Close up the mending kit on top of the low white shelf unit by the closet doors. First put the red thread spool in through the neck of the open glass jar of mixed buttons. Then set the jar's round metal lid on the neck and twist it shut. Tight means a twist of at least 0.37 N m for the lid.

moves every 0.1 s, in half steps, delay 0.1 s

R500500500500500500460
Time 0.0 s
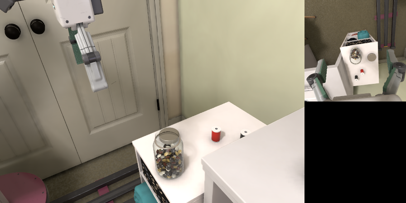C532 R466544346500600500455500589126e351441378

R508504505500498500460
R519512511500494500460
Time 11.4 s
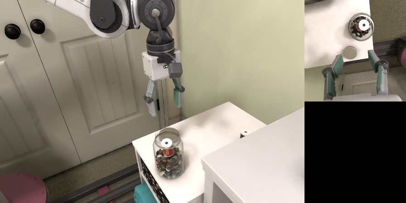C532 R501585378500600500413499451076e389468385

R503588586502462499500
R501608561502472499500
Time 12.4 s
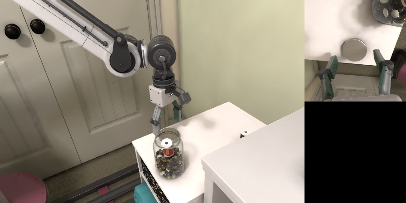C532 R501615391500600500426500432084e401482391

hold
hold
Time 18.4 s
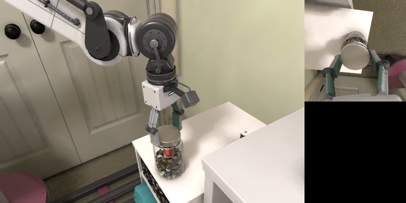C532 R500594358500600500427500432066e392472376

hold
hold
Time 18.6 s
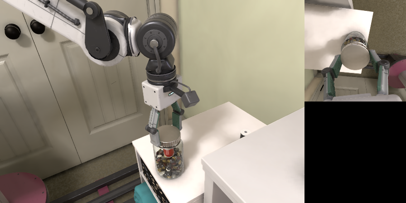C532 R500594358500600500427500432066e393472376

hold
hold
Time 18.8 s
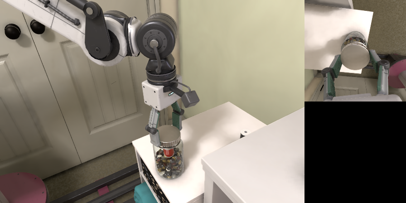C532 R500594358500600500427500432066e393473376

hold
hold
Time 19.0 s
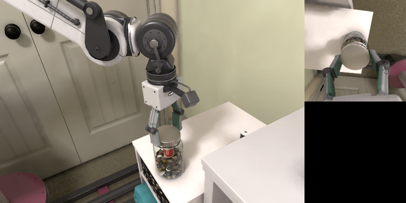C532 R500594358500600500427500432066e393473376

hold
R500512500500528500500
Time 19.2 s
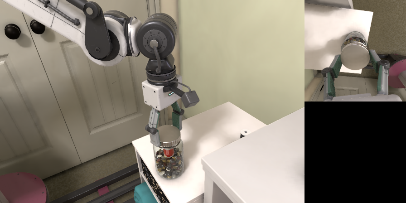C532 R500594358500600500427500432066e393473376

R500512500500556500500
R500510500500584500500
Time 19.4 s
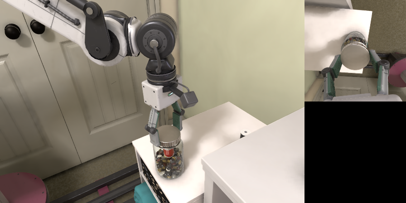C532 R500594358500600500422500438066e393473376

R500510500500596500500
R500510500500594500500
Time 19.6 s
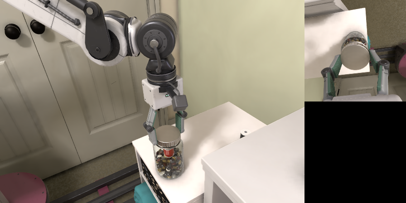C532 R500594358500600500409500459066e393473376

R500510500500582500500
R500506500500554500500
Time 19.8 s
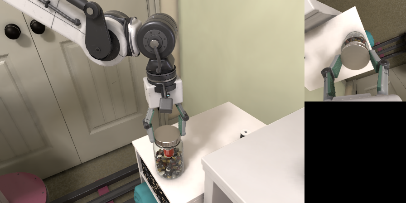C532 R500594358500600500400500491066e393473376

R500502500500528500510
hold
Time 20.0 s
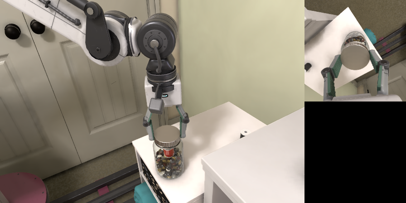C532 R500594358500600500400500501066e393473376

hold
hold
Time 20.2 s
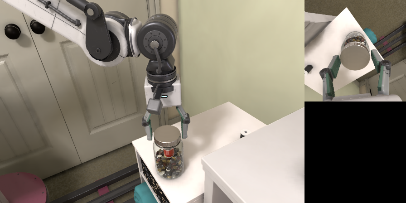C532 R500595358500600500400500503076e393473376

R500496500
R500488500
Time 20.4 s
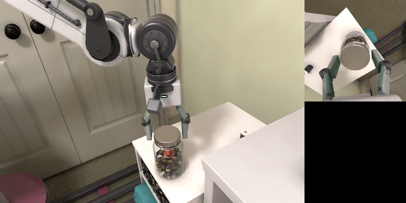C532 R500595358500600500400500504076e393473376

R498480501
R498478501
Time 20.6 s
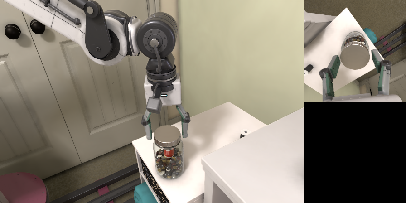C532 R500594358500600500400500504076e392472376

R498480501500500500475
R500488500
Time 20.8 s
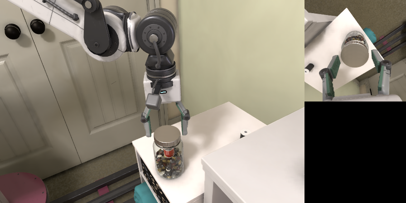C532 R500591358500600500400500504076e391471376

R500494500
hold
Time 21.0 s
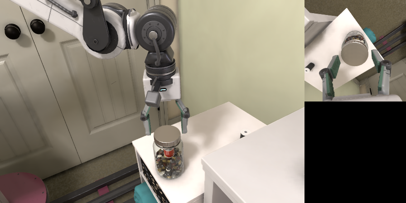C532 R500591358500600500400500504076e391471376

hold
hold
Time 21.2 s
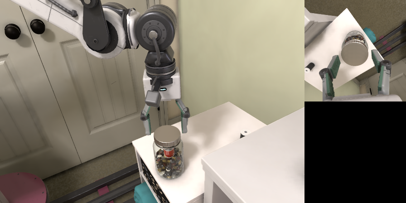C532 R500591358500600500400500504075e391471376

hold
hold
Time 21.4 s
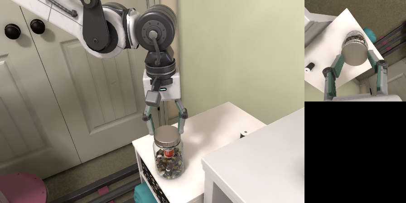C532 R500591358500600500400500504052e391471376

R500502500
R500512500
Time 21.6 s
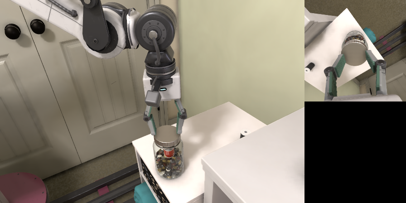C532 R500591358500600500400500504051e391471376

R500522500500506500500
R500526500500528500500
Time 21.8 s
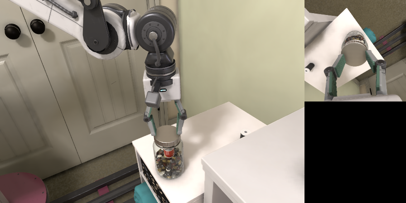C532 R500592358500600500400500504051e391471376

R500526500500554500500
R500528500501586502500
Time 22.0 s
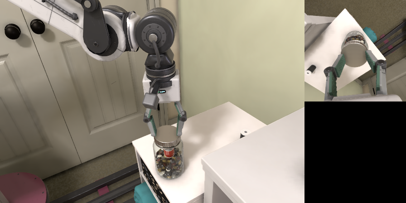C532 R500592358500600500401500512051e392471376

R500528500501608502500
R500528500501622502500
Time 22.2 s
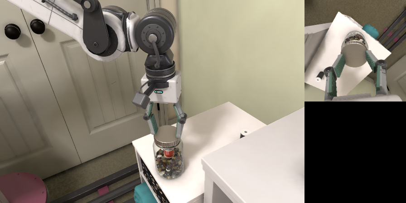C532 R500592358501600500411501545052e392471376

R499528498501628502500
R499530498501630502500
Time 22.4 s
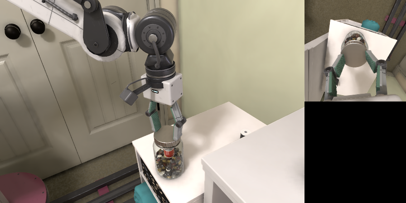C532 R500592358501600500433501574052e392471376

R499530498501630502500
R499532498501628502500
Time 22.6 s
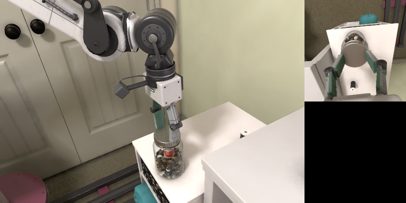C532 R500592358501600499466501594052e392471376

R499532498501628502500
R497532499503628501497
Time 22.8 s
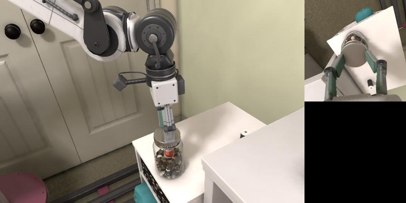C532 R500592358501600499493501600052e392472376

R497534499503630501500
R497534499503630501500
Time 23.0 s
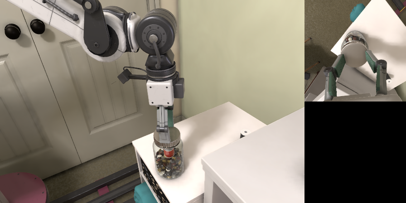C532 R500592358501600499530500595052e392472376

R497536499501630502500
R498536501502630503500
